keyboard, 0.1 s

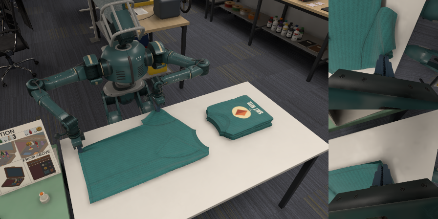R -477 1049 858, 0 100 0, -43 0 90, 3. L -47 1012 1151, 0 100 0, -43 0 90, 3. Base. Camera 1084, 0 66 75, 100 1 0

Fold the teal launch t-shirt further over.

R> d1 r4 s2 L> d3 r10 s6 z3
